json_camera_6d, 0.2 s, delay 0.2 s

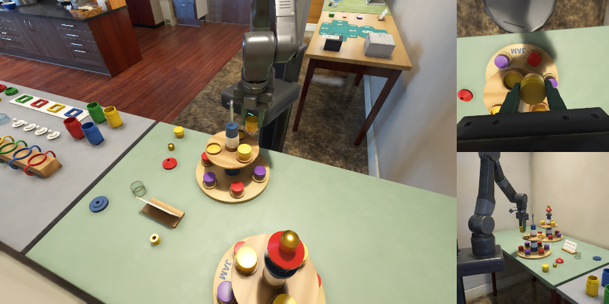R 76 -96 687, 3 70 71, 93 24 -28, 40. Base. Camera 626, -3 -70 -72
{"arm": {"position": [0.076, -0.096, 0.687], "rotation": [0.366, -0.672, 0.644, 0.930, 0.241, -0.277], "gripper": 0.040}, "base": [0.000, 0.000, 0.000]}

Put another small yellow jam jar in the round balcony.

{"arm": {"position": [0.035, -0.100, 0.695], "rotation": [0.365, -0.671, 0.645, 0.931, 0.245, -0.272], "gripper": 0.029}, "base": [0.000, 0.000, 0.000]}
